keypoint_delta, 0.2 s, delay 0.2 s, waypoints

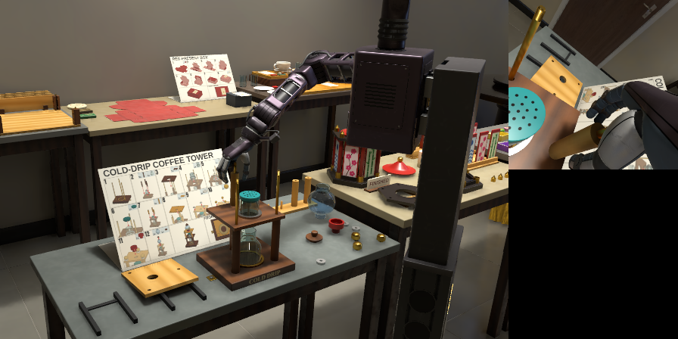R -39 521 1419, -1 100 2, -91 0 -41, 45, tips 13 10 105, 20 67 105, 6 68 106, -8 33 53, -18 33 48. Base. Camera 777, 1 33 94, 100 -3 0

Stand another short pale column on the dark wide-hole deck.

R502461503504500502496500498t500499500i500501500m500501500r500500502l500500503 B500500500
